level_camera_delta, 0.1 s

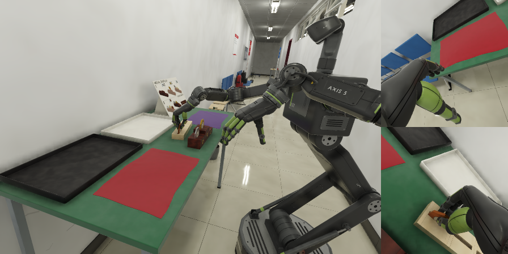R -43 387 1096, 0 100 0, -100 0 4, 1, tips 16 37 124, 22 54 125, 4 52 124, -13 49 122, -28 51 109. L 179 237 578, 0 100 0, 100 0 -1, 96, tips 15 12 123, 21 -106 124, 4 -106 125, -13 -107 122, -28 -104 102. Base. Camera 1235, 2 33 94, 100 -6 0

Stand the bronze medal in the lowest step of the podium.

R500482501500500500499t501518493i498487494m500497499r501497498l500500500 L500500500500500500500
